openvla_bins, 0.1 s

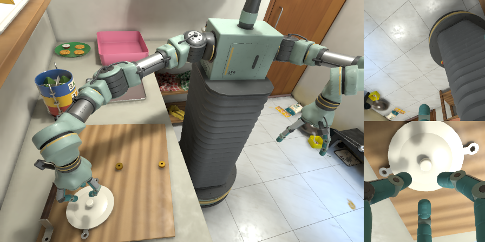R -303 215 613, -11 72 69, 62 -49 61, 36, tips 0 -26 147, 22 13 147, -23 13 147. L 424 58 722, -10 72 69, -98 5 -20, 142, tips 0 82 147, 71 -41 147, -71 -41 147. Base. Camera 732, 10 -72 -69

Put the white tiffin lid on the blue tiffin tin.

128 131 130 128 128 128 64 128 128 128 128 128 128 128 128 128 128 128 128 128 128 128 255 128 128 128 128 128 128 128 128 128 128 128 128
